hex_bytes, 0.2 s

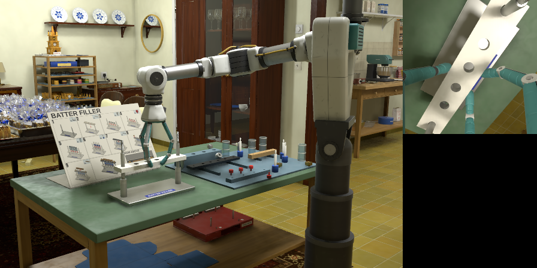R -162 392 1515, 0 100 1, 68 1 -74, 50, tips 0 -41 199, 20 15 198, -24 14 198. Base. Camera 507, 0 19 98, 100 0 0

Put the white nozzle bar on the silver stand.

7FF7FA8B08077EE802CDD800800800800800800800800800800800800
